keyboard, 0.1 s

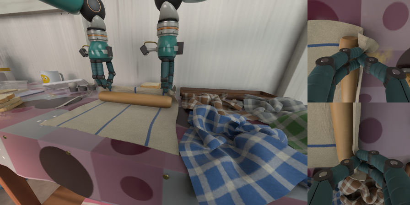R 41 73 342, 2 100 6, 25 -6 97, 0, tips 0 -5 145, 12 4 146, -12 5 146. L -182 75 403, 2 100 6, 27 -6 96, 0, tips 0 6 144, 12 -3 146, -12 -4 146. Base. Head 6 20. Camera 938, 0 35 94, 100 0 0

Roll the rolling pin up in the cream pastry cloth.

R> a2 r1 s7 i1 L> a2 s7 i1
